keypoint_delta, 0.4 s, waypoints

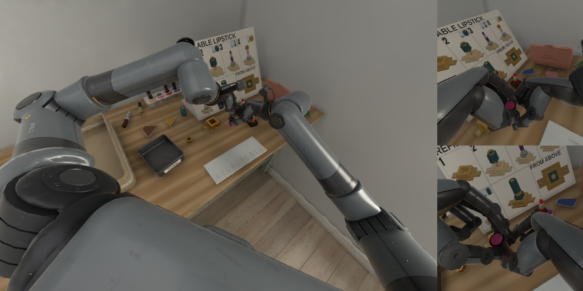R 56 400 410, -77 63 -12, 5 25 97, 5, tips 16 31 123, 25 60 125, 6 45 63, -14 43 57. L 53 350 407, 42 91 2, -3 3 -100, 14, tips 17 -31 123, 25 -61 124, 6 -62 124, -13 -40 63. Base. Head 22 54. Camera 492, 0 81 59, 100 0 0

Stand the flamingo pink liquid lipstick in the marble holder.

R473499556564500405540497388t504515495i499487495m500500500r500500500 L506499532473498455496499420t502482494i499510497m500510496r500500496 B500500500 E500500
